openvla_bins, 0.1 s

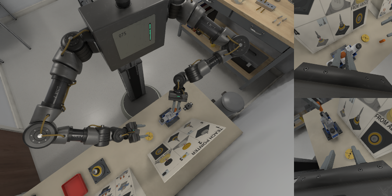R -15 207 849, 71 8 70, 28 88 -39, 52. L 184 76 876, -6 89 45, -99 -12 10, 15. Base. Camera 1837, -4 -39 -92

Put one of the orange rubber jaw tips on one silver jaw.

128 128 128 128 128 128 121 128 129 130 129 127 128 27 128 128 128
